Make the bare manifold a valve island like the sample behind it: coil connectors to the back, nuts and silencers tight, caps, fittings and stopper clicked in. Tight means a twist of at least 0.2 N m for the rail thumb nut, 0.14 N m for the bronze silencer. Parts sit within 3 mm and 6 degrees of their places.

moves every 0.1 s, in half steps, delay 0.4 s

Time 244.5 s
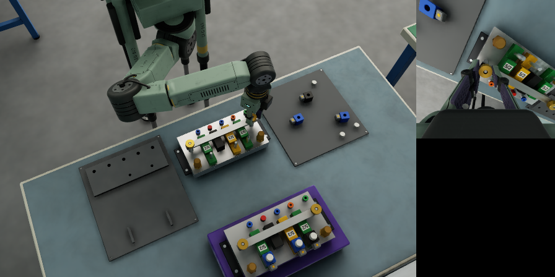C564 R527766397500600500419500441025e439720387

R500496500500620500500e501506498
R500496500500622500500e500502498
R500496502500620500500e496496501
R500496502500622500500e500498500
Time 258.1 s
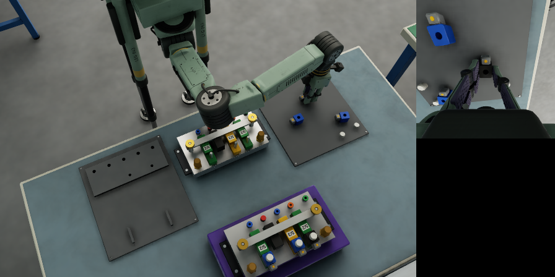C564 R578781427501600500473500596026e498733385

R498470499500498500500
R492452494500482500500
R481438482500462500500
R458428461500444500500e457476492
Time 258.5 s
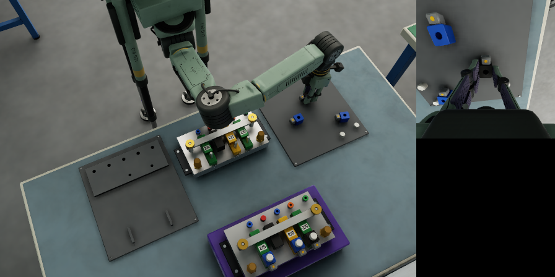C564 R578780427501600500473500596025e498732385

R435428444500430502500e427464489
R420438431500424502500e408470485
R412450425500424500500e400484485
R406462418498422500500e391482491
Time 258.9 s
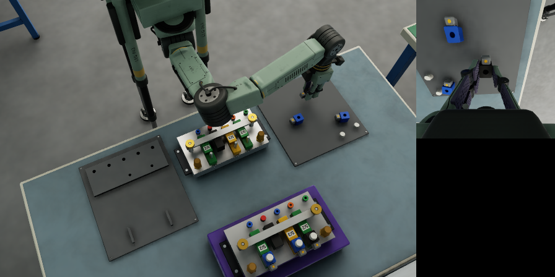C564 R575769424501600500455500589025e493728385

R404472416499422502500e392492495
R403480414499422502500e394492503
R403488414500422502500e392490512
R403494414500422502500e399498514
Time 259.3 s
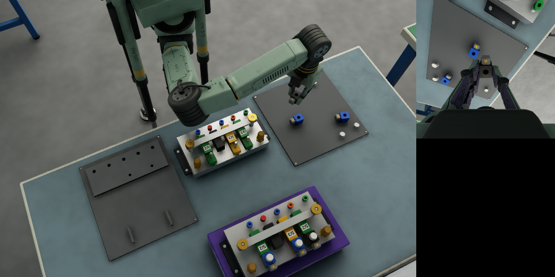C564 R555756407501600500411501546025e472723382

R409502421499426502500e409506516
R432512438498440500500e430502517
R455520459498458500500e452500514
R476518477499476502500e473500509
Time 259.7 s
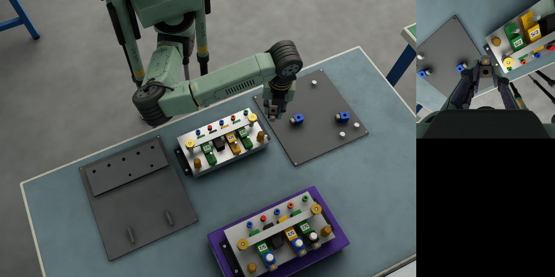C564 R534753389501600501401501490025e449722383

R492512494
R500504500500500500500
hold
hold
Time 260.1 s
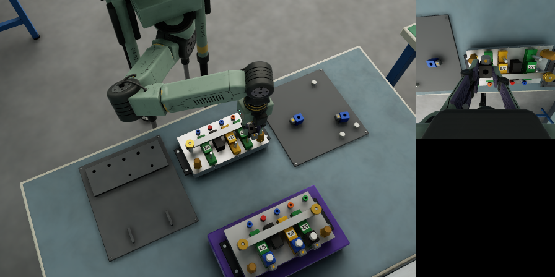C564 R523756379501600500409501459025e438723386

hold
hold
R500500500
hold
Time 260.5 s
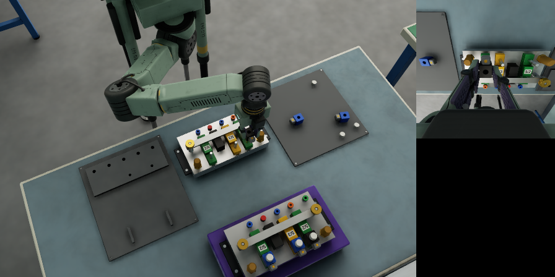C564 R523757379500600500409500458025e437723386

hold
R500504500
R502508501
R502510501
R500510502
R500510500
R500510500
R500506500
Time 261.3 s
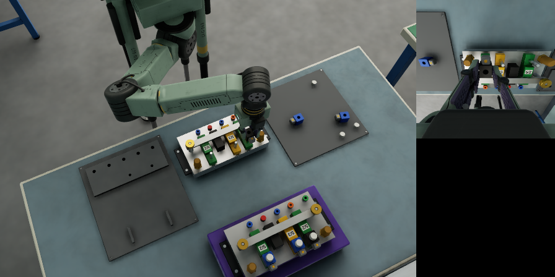C564 R523758379500600500409500458025e437724386

hold
hold
R500514500
R500528500
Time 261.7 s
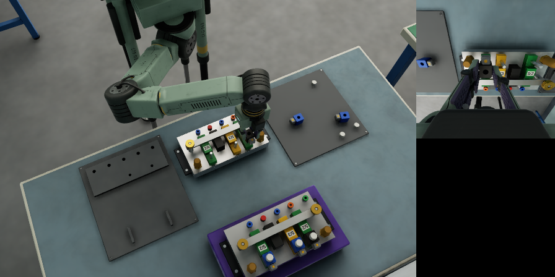C564 R523760379500600500409500458025e437725386

R500534500
R500530500
R500520500
R500512500
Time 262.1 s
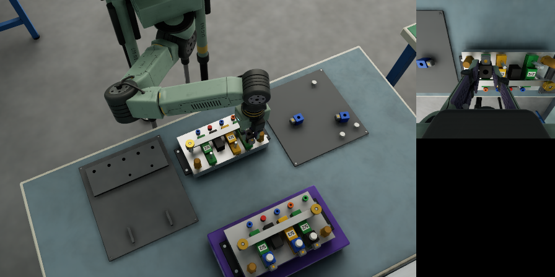C564 R523762379500600500409500458025e437727385

hold
hold
R500504500500500500510
R500504500500500500505
